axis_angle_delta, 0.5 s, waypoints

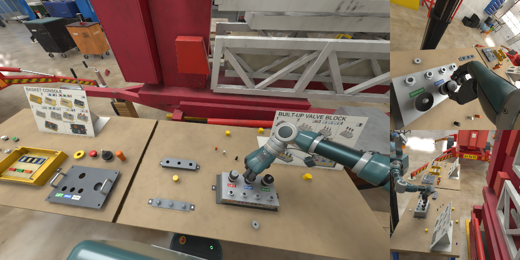R 394 -190 147, -2 0 -100, -67 74 1, 28, tips 14 25 124, 24 69 126, 6 67 125, -10 41 57, -22 41 52. Base. Camera 130 10 698, 64 13 -76, 19 -98 0

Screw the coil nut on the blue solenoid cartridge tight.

position: 0.0 0.0 0.1; rotation: -0.02 0.00 1.00 61.5; gripper: 2.5; thumb: 0.1 0.3 0.0; index: 0.0 -0.4 0.0; middle: 0.0 -0.2 0.0; ring: 0.0 -0.1 0.9; little: 0.1 -0.2 0.8
base: 0.0 0.0 0.0
